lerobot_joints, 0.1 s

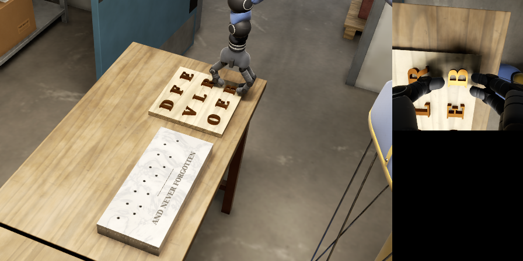R joints 102 79 -130 116 -64 -10 -37, 517 -570 19, 0 0 -100, -94 34 0, 51, tips 0 -38 161, 15 36 162, -15 36 162. Torso joints 805. Base. Camera 715 916 1182, -4 -73 -69, -100 -2 8
{"j1.pos": 102.0, "j2.pos": 79.5, "j3.pos": -129.8, "j4.pos": 115.7, "j5.pos": -63.6, "j6.pos": -9.9, "j7.pos": -36.8, "grip.pos": 34, "thumb_x.pos": 0.0, "thumb_y.pos": -37.7, "thumb_z.pos": 161.2, "index_x.pos": 15.2, "index_y.pos": 36.2, "index_z.pos": 162.0, "middle_x.pos": -15.2, "middle_y.pos": 36.2, "middle_z.pos": 162.0, "t1.pos": 805.5, "forward.pos": 0.0, "left.pos": 0.0, "turn_left.pos": 0.0}

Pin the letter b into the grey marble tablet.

{"j1.pos": 101.3, "j2.pos": 79.3, "j3.pos": -129.9, "j4.pos": 115.4, "j5.pos": -62.8, "j6.pos": -10.1, "j7.pos": -37.0, "grip.pos": 34, "thumb_x.pos": 0.0, "thumb_y.pos": -37.3, "thumb_z.pos": 160.9, "index_x.pos": 15.2, "index_y.pos": 36.3, "index_z.pos": 162.0, "middle_x.pos": -15.2, "middle_y.pos": 36.3, "middle_z.pos": 162.0, "t1.pos": 805.5, "forward.pos": 0.0, "left.pos": 0.2, "turn_left.pos": 0.0}
